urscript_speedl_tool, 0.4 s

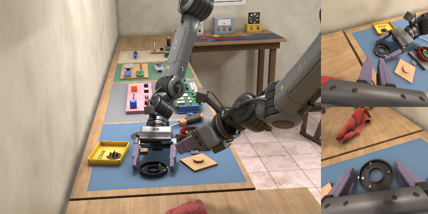R -39 521 986, -10 50 -86, -99 -1 12, 94. L 44 412 874, -66 57 48, 59 0 81, 16. Base. Camera 544, -1 33 94, 100 4 0

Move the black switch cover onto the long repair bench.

speedl(in_tool([0.007, 0.001, -0.002, -0.73, -0.01, 0.44]), a=5) # right
rq_move(0) # right
speedl(in_tool([0.000, 0.000, 0.000, 0.00, 0.00, 0.00]), a=5) # left
rq_move(212) # left
set_base([0.000, 0.000, 0.000])
